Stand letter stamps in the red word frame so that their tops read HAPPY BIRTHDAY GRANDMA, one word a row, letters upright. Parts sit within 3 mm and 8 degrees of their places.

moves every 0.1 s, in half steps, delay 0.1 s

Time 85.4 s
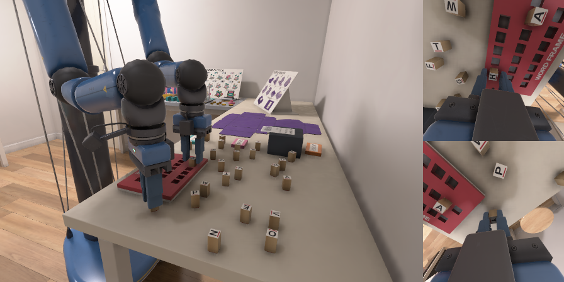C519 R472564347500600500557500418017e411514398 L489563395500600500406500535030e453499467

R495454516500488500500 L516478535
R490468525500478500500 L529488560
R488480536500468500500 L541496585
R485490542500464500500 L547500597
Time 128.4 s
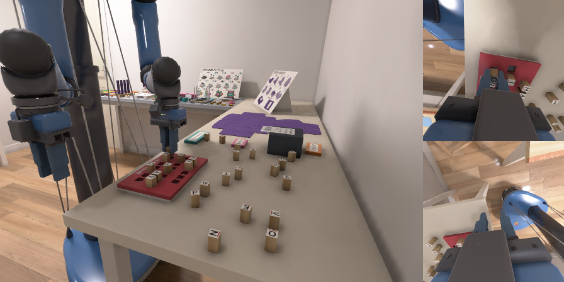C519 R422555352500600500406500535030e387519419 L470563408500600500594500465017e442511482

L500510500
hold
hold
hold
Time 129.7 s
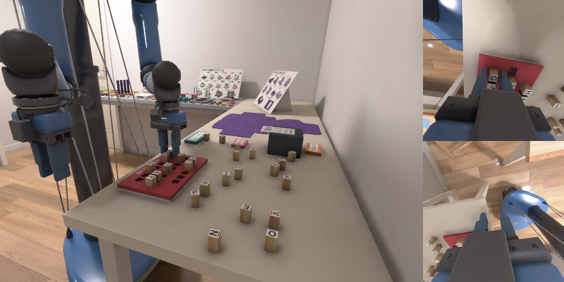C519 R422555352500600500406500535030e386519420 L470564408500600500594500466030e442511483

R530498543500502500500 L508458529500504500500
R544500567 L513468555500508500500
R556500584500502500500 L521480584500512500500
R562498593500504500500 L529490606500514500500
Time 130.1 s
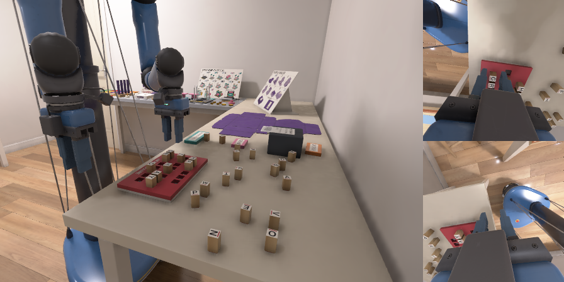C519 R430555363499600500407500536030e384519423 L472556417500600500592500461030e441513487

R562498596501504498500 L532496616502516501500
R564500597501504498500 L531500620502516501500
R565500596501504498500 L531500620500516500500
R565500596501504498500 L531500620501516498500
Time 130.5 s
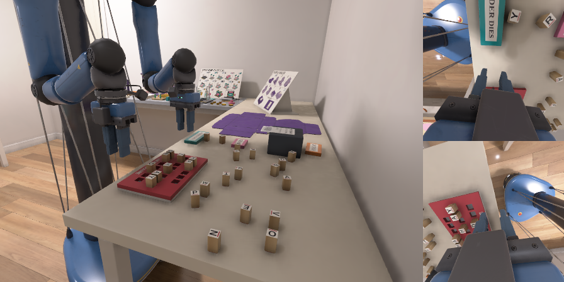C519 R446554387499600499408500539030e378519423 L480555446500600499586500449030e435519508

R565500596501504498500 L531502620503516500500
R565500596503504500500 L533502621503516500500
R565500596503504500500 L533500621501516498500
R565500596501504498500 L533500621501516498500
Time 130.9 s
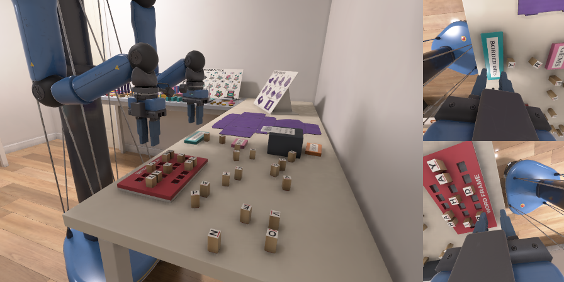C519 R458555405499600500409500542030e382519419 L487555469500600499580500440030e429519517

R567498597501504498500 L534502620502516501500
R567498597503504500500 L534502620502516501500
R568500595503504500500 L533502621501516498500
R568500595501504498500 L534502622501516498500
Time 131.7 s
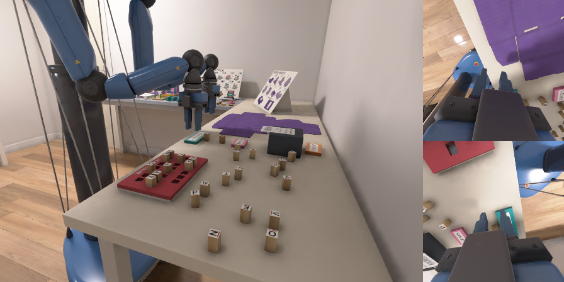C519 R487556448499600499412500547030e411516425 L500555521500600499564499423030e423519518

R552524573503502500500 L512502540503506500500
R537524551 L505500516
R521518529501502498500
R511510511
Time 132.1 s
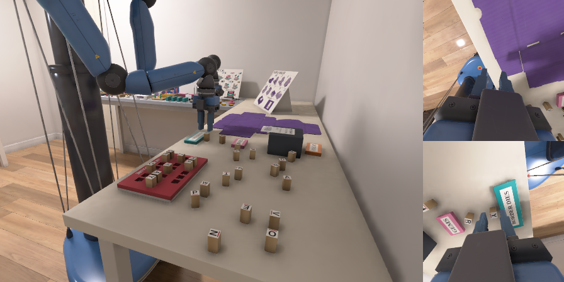C519 R496561462499600500412499548030e423511432 L502555528500600500561500421030e427519518

R503504502
hold
hold
hold
hold
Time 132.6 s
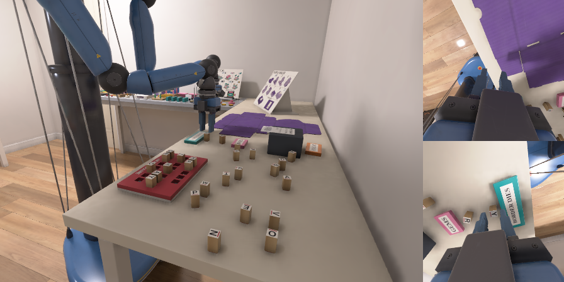C519 R497562463500600500413500549030e424510433 L502555528500600500561500421030e427519518

R500514500
R498528499
R498528499
R500522500
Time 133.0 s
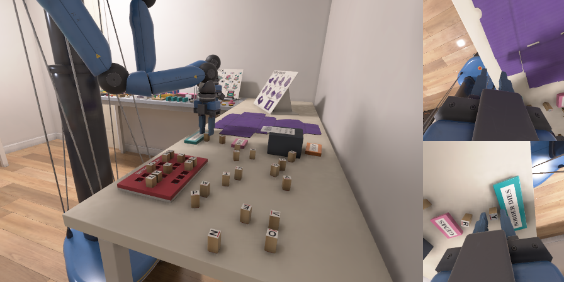C519 R497566463499600500413500549030e423511433 L502555528500600500561500421030e427519518

R500512500501500498500
R500504500
hold
hold
R500498500500500500470
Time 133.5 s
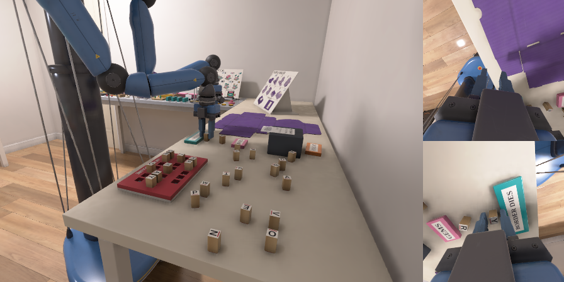C519 R497568463500600500413500549030e423511433 L502555528500600500561500421030e427519518

hold
R500500500
hold
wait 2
R500494500
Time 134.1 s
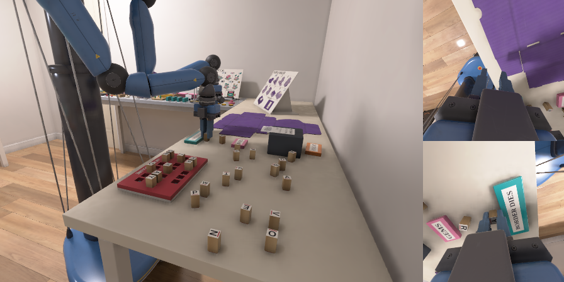C519 R497568463500600500413500549017e423511433 L502555528500600500561500421030e427519518

R500472500 L501498496
R500452497500496500500 L502498491
R497448485500484500500 L503500477
R493454470500468500500 L505500461
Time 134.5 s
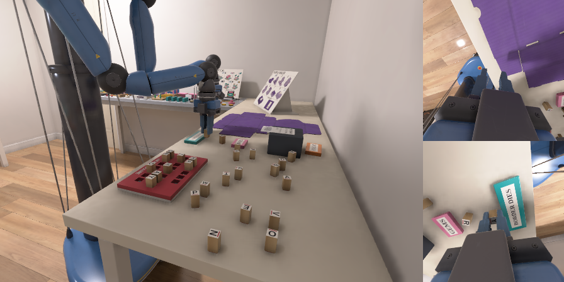C519 R497561462500600500411500546017e423511432 L503555527500600500561500421030e427519518

R489468446500446500500 L509500446
R486480426499426502500 L512498436
R483492414499414502500 L510498432
R484496409500408500500 L510500432498500499500
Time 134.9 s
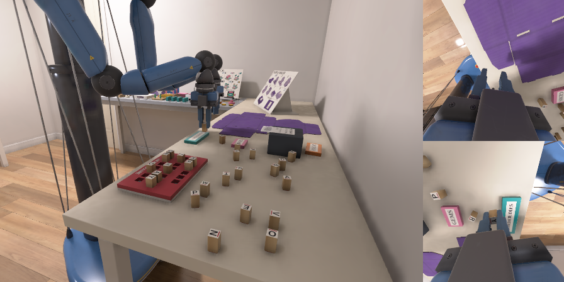C519 R495555451500600501401500510017e420513428 L504555516500600501561501421030e428519518

R482500408500404500500 L510500432
R482500408497404500500 L510500432
R484500409497404500500 L511498433
R484500409500404500500 L511498433
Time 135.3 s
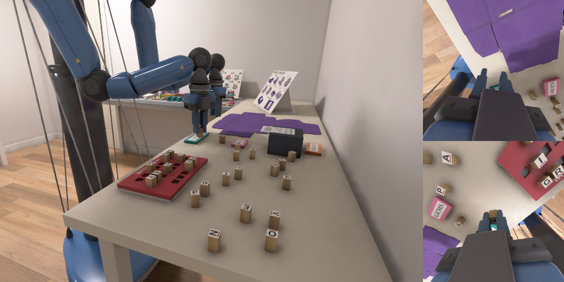C519 R491554431500600500418500442017e414515421 L507555501500600500561500421030e432519517

R482500408500404500500 L511500433
R482500408498404499500 L510500432
R482500408497404500500 L510498432
R482500408497404500500 L509500433
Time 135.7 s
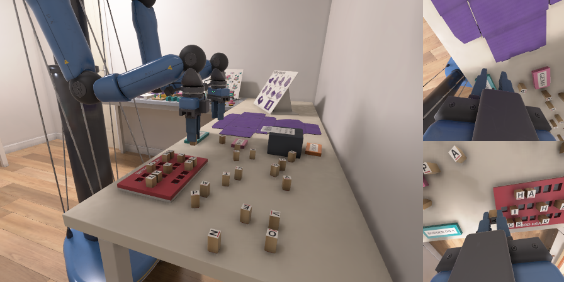C519 R487555408500600501487501401017e410517415 L509555484500600500561500421030e439519513

R484500409500404500500 L511500433
R484500409500404500500 L511500433
R484500409498404499500 L510508432
R483502411498406499500 L510516435
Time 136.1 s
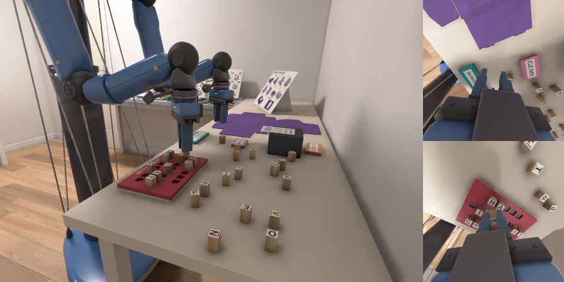C519 R483555390500600501548501412017e409516412 L511555471500600500561500421030e444517509

R486504423497418500500 L508522443
R489506439497436500500 L507526455
R494506462500458500500 L504524472
R496504482500478500500 L503516487
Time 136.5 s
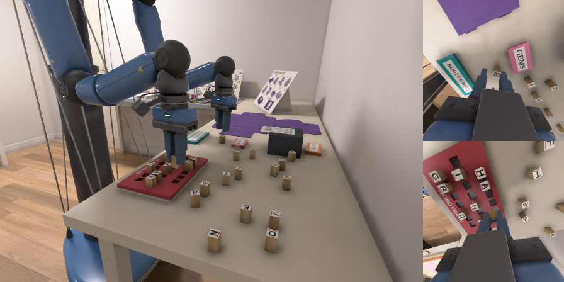C519 R480556373500600500590500456017e410516407 L513560458500600500561500421030e449516503

hold
hold
hold
hold
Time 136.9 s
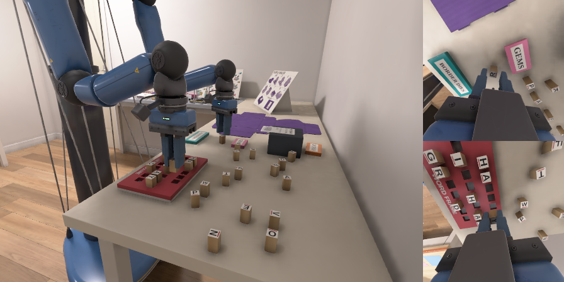C519 R480556371500600500594500465017e410516406 L513562456500600500561500421030e449516503

hold
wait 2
R500514503 L497508498
R502530504 L496518495
R500534503 L498522496
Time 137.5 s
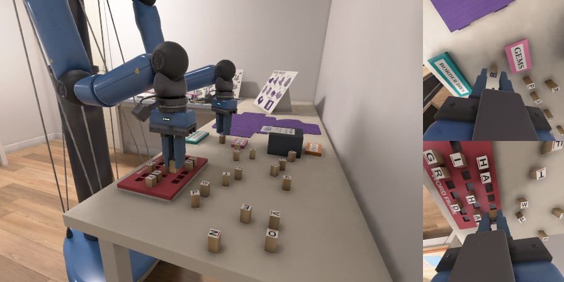C519 R480557371500600500594500465017e410516406 L513563456500600500561500421030e449516503

R500532500 L500520497
R500528500 L500516500
R499520502 L500510500
R500510500 L499506502
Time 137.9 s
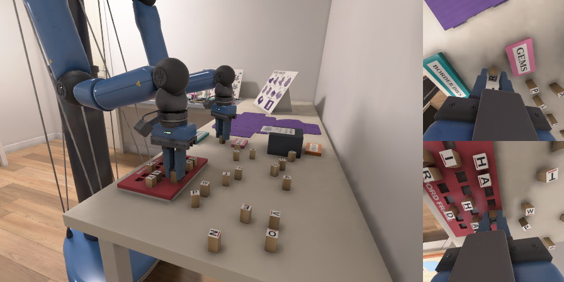C519 R480565371500600500594500465017e409516407 L513567456500600500561500421030e449516503

hold
hold
hold
R500500500500500500513 L500498500500500500470
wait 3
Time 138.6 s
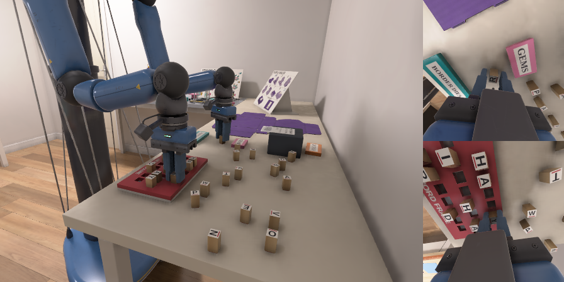C519 R480566371500600500594500465017e409516407 L513568456500600500561500421030e449516503

hold
hold
hold
hold
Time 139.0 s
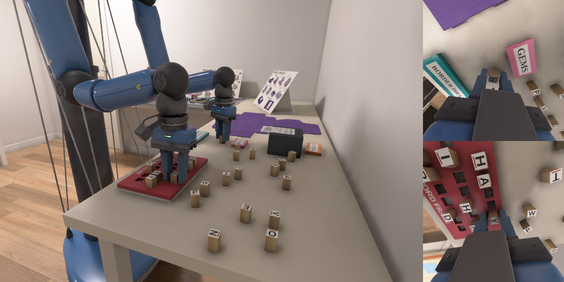C519 R480566371500600500594500465030e409516407 L513568456500600500561500421030e449516503

hold
hold
R500486500 L500486500
R500466500 L498462499500502500500
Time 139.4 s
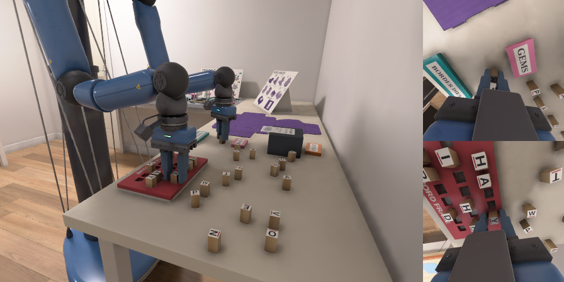C519 R480566371500600500594500465030e409516407 L513568456500600500561500421017e449516503

R498454496 L496448492500510500500
R499456489 L489450481500522500500
R497466478 L478462466500542500500
R495478464 L468474447502566501500
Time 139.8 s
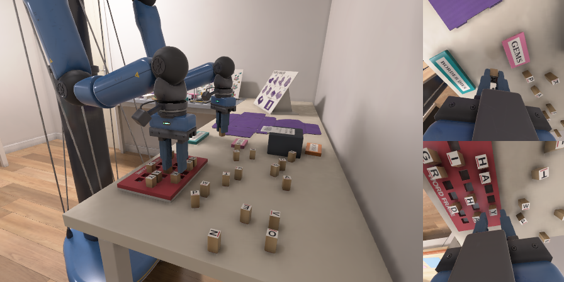C519 R480557370500600500594500465030e411515405 L511557453500600500550499414017e449515501

R494488455 L461486432502582501500
R495494451 L459494425500590500500
R493498450 L456500423499594502500
R493500450 L456500423499596502500
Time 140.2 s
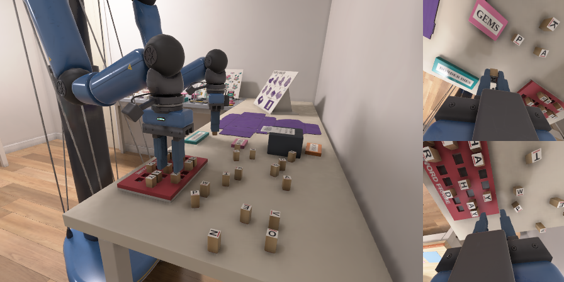C519 R478554360500600500594500465030e413514401 L502555438500600501489501401017e449513494

R493500450 L455500425500596500500
R493500450 L455498425498596499500
R493498450 L455498425499596502500
R495498451 L456500423499596502500
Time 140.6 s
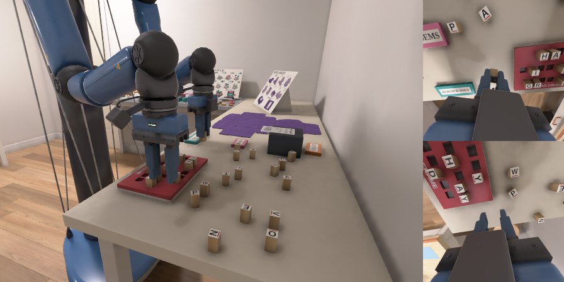C519 R477555348500600500594500465030e416512396 L492555421500600500425500434017e449511485

R495500454 L456500423500596500500
R495500461 L456502423500596500500
R498498473 L460504431499586502500
R498498486 L466506443497572500500
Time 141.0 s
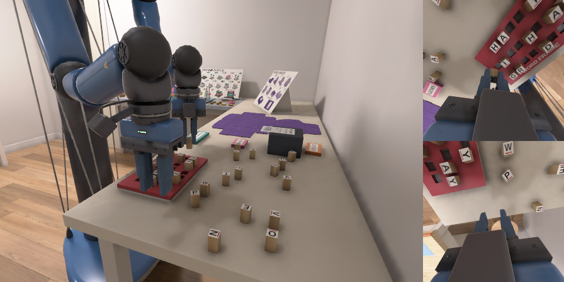C519 R476555339500600500594500465030e417510392 L484555406500600501400500493017e448507476

R499500494 L475504460498554499500
L486504479500530500500
L495502491500512500500
hold
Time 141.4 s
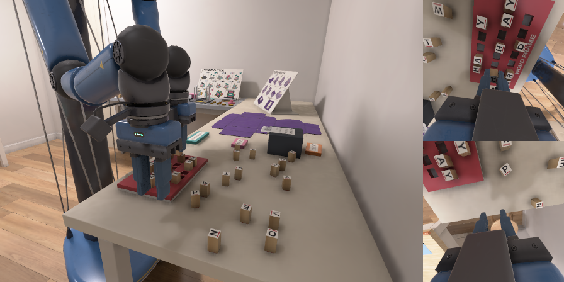C519 R476555337500600500594500465030e418510390 L478556396500600500406500534017e448503470

L500500500
hold
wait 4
L496514499
L494528498
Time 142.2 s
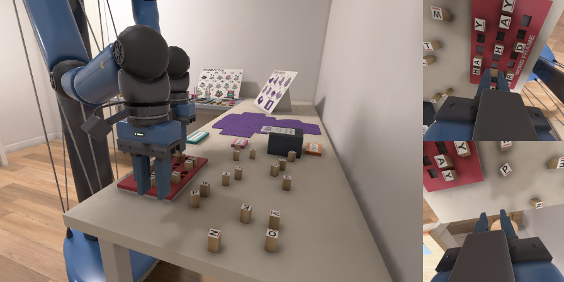C519 R476555337500600500594500465030e418510390 L478557396500600500406500535017e448503470

L496534499
L498532499499500502500
L500526500
L500518500
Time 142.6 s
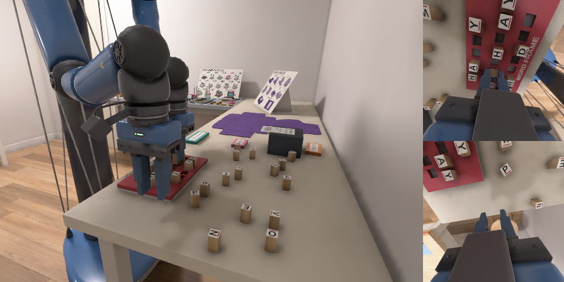C519 R476555337500600500594500465030e418510390 L477564396500600500406499535017e447503470

L500510500
hold
hold
L500502500500500500513
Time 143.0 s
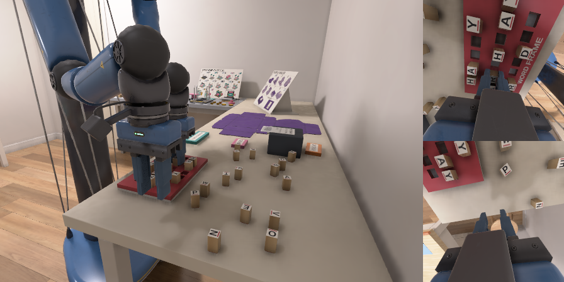C519 R476555337500600500594500465030e418510390 L477566396500600500406500535017e447503470

hold
R500498500
hold
hold
hold
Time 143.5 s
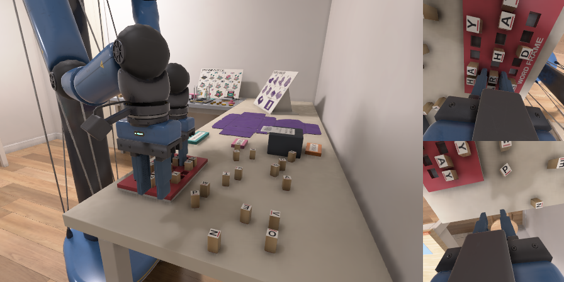C519 R476554337500600500594500465030e418510390 L477566396500600500406500535030e447503470

L499482502
L499452502
L500442500
L500454500
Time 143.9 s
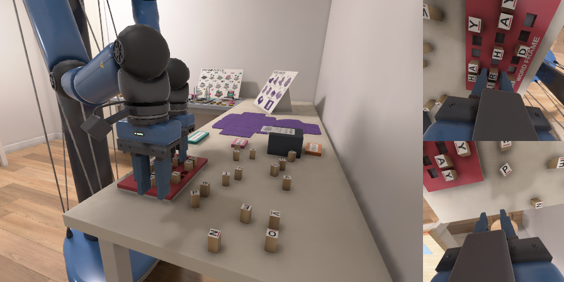C519 R476554337500600500594500465030e418510390 L477562396500600500406500535030e447503470

L500472500
hold
hold
hold
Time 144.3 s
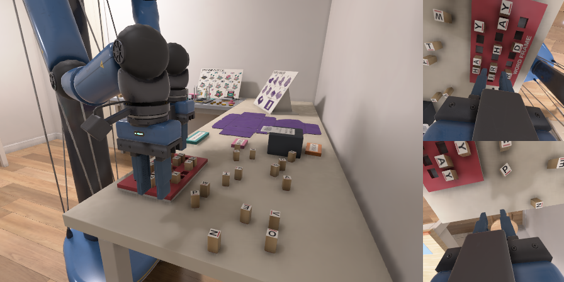C519 R476554337500600500594500465030e418510390 L477555396500600500406500535030e447503470

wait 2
B502499498
B507494493
B514488487
B520482481
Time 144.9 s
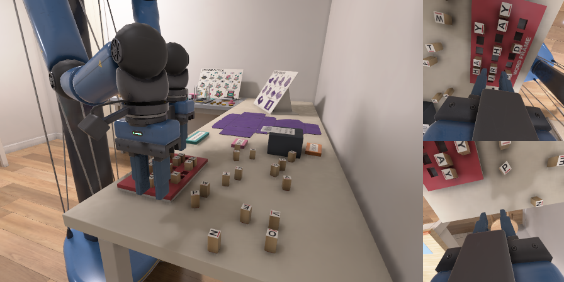C519 R475554335500600500593500463030e418510386 L477554393500600499407500536030e449503465

B525478475
B529475472
B530474470
B529474471
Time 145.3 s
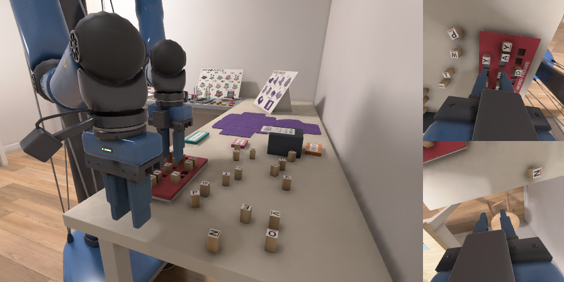C519 R471555317500600500590500457030e417510375 L477555375500600500409500542030e454503451

B527476473
B523480477
B517485482
B511491489
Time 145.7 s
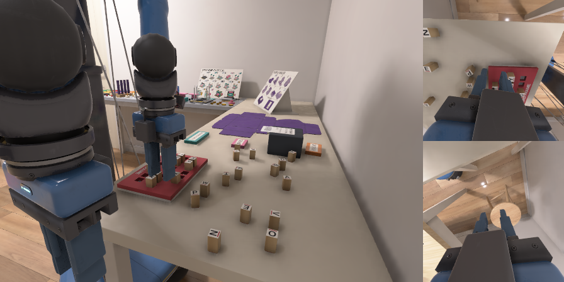C519 R465555296500600500587500450030e416510358 L475555353500600500413499550030e458503431

hold
hold
hold
hold
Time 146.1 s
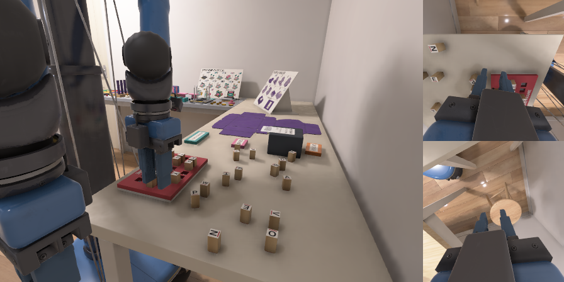C519 R463554291500600500586500448030e415510354 L475555348500600500414500551030e459503427

hold
hold
hold
hold
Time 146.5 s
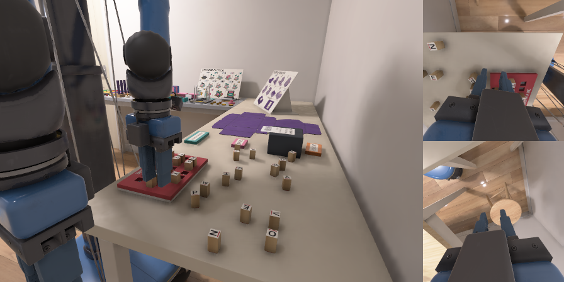C519 R463555292500600500586500448030e415510354 L474555348500600500414500551030e459503427

hold
hold
R504500506 L502498505
R508500515500498500500 L506500514
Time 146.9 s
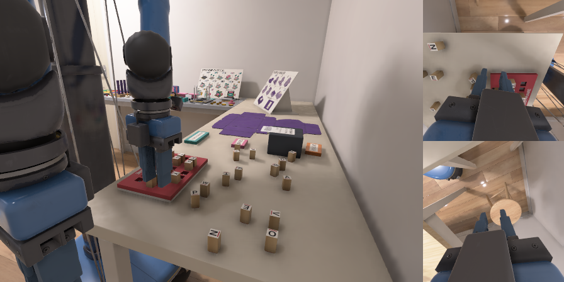C519 R463554292500600500586500448030e415510354 L475555349500600500414500551030e459503427

R517500540500494500500 L517500538
R531498567500490500500 L526500563
R543498596500486500500 L535500585
R551498611500484500500 L541498600
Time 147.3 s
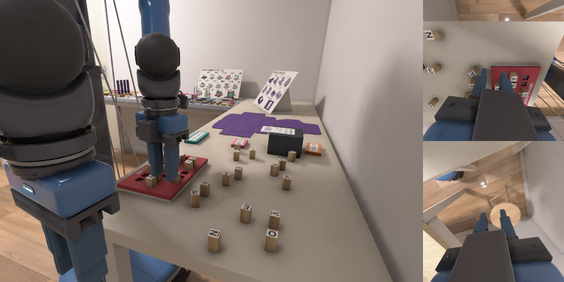C519 R467555300500600500588500452030e415511359 L478555356500600500414500551030e460507434

R553500617500482500500 L544498608
R554500618500482500500 L544500608
R555500616502482501500 L545502606
R553500615503482499500 L545502606
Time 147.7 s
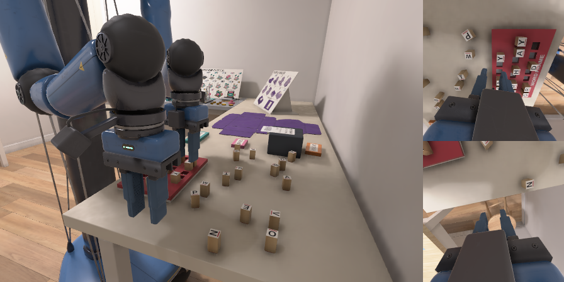C519 R479554325500600499593500464030e415514370 L488555379499600499414500551030e459515452

R555500616501482498500 L545500606
R554500618500482500500 L545500606
R554500618502482501500 L545500609
R555500616503484499500 L545500609
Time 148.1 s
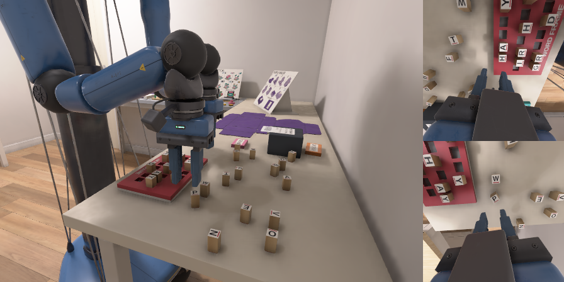C519 R492555354499600499598500479030e419514379 L499555406499600499414500551030e454519470

R557498617501484498500 L545502606
R557498617501482498500 L545502606
R555500616501482498500 L546500607
R555502616502482501500 L546500607
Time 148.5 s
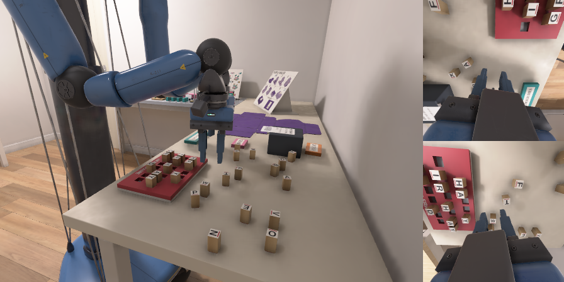C519 R505555380500600499600500492030e428511386 L509555429499600499414500551030e449519478

R555508616502482501500 L546500607
R553514612501484498500 L546500602
R546522598501486498500 L539502590
R537526577501488498500 L531502572
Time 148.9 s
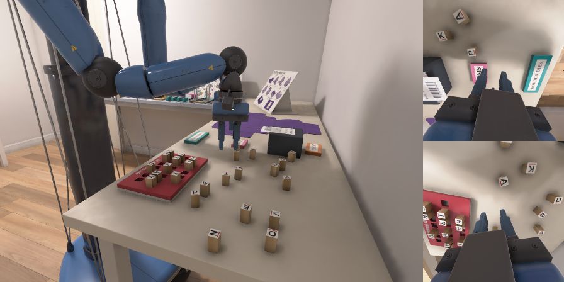C519 R515556403500600499600500504030e436507393 L517555450499600499414500551030e447519478

R525522549501492498500 L521500547
R513514522 L511498522
R504508506 L504500506501500498500
R500502500502500501500 L502500501
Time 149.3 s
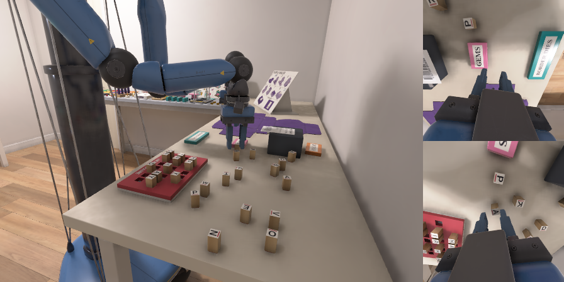C519 R521561415500600499600500510030e443502398 L522555461499600499414500551030e448519478

hold
hold
hold
R504514502
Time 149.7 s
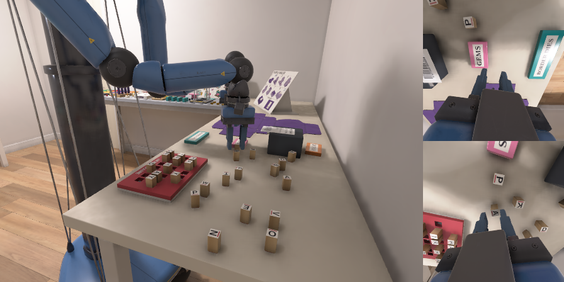C519 R521562415500600500600500510030e443502398 L522555461500600500414500551030e448519478

R504526505
R503528504
R502522501
R500512500
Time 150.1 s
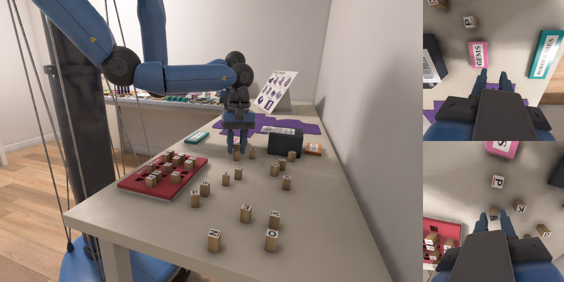C519 R522566415500600500600500510030e444501399 L522555461500600500414500551030e448519478

hold
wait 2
R500500500500500500470
hold
hold
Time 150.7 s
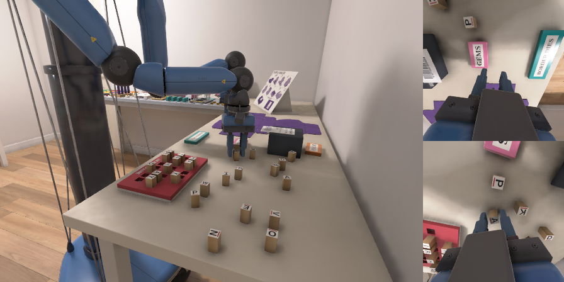C519 R522568415500600500600500510030e444501399 L522555461500600500414500551030e448519478

hold
hold
hold
R498486499
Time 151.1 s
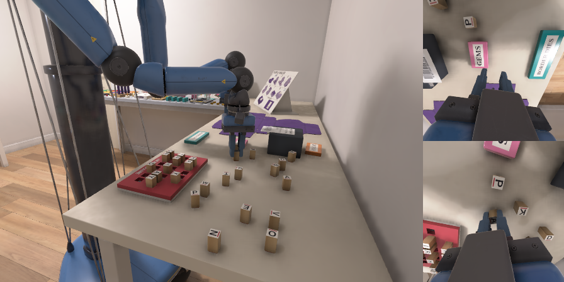C519 R522568415500600500600500510017e444501399 L522555461500600500414500551030e448519478

R498460499
R490446493500502500500
R472450481500506500500
R446462465500510500500
